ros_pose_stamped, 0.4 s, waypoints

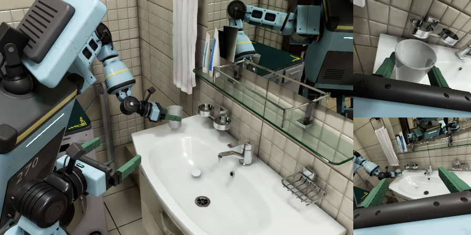R 398 -76 1183, 26 96 -7, 96 -26 -3, 110. L 346 590 895, 83 44 -34, 51 -85 14, 63. Camera 718 -657 1656, -25 82 -51, 96 28 0
right_pose: {position: {x: 0.3985, y: -0.0762, z: 1.1827}, orientation: {x: -0.588, y: -0.435, z: -0.534, w: 0.424}}
right_gripper: {position: 0.1100}
left_pose: {position: {x: 0.3457, y: 0.5902, z: 0.8954}, orientation: {x: -0.777, y: -0.255, z: -0.567, w: 0.096}}
left_gripper: {position: 0.0633}

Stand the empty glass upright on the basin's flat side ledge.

right_pose: {position: {x: 0.3986, y: -0.0762, z: 1.1828}, orientation: {x: -0.588, y: -0.435, z: -0.534, w: 0.424}}
left_pose: {position: {x: 0.3339, y: 0.6053, z: 0.8713}, orientation: {x: -0.783, y: -0.213, z: -0.564, w: 0.154}}
left_gripper: {position: 0.0556}
